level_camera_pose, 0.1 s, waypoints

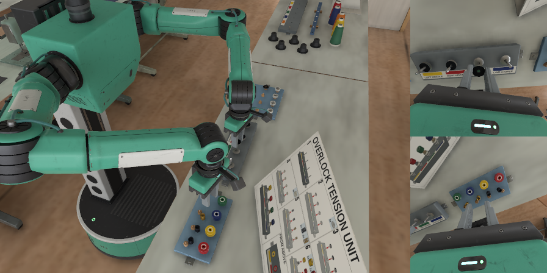R 0 687 466, 0 100 -1, -58 -1 -81, 27. L 98 755 744, -1 100 0, -59 0 -81, 25. Base. Camera 848, -1 70 71, 100 2 0
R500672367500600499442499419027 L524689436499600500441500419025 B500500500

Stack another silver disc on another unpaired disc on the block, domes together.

L524690436500600500442499418019
